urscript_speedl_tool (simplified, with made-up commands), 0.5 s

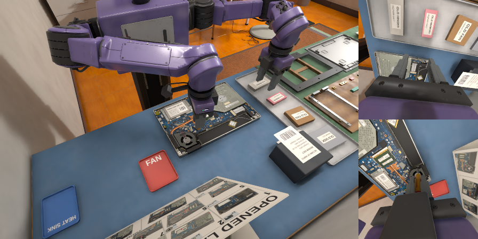R 41 461 356, 0 100 0, 19 0 -98, 16. L 304 469 539, 0 100 0, 46 0 -89, 50. Base. Camera 1390, -3 78 62, 100 4 0

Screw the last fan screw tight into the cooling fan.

right: speedl(in_tool([0.002, -0.003, 0.002, 0.01, 0.00, 1.99]), a=5)
right: rq_move(254)
left: speedl(in_tool([0.000, 0.000, 0.000, 0.00, 0.00, 0.00]), a=5)
left: rq_move(119)
set_base([0.000, 0.000, 0.000])
